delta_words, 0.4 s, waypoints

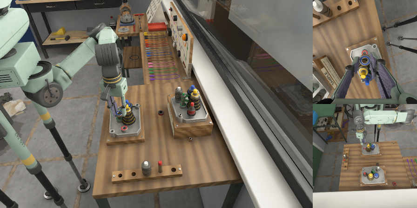R -168 546 608, 0 100 -1, -97 0 25, 29. Base. Camera 708, -2 65 76, 100 3 0

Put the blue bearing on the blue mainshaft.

R right 12 up 22 away 84 tipaway 0 close 9 B499500500
